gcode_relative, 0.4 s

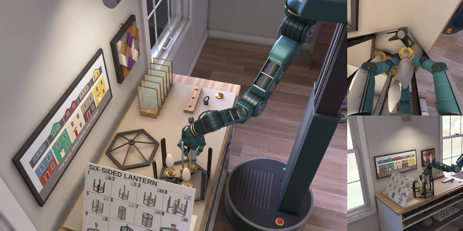R 394 408 973, 2 4 -100, -99 16 -2, 35, tips 0 -25 152, 23 13 153, -23 13 153. Base. Camera 174 1265 2116, 23 -66 -71, -95 -30 -3

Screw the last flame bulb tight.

G91 G1 X-0.3 Y-0.8 Z0.2 A-1.3 B-1.6 C38.3 S35.2
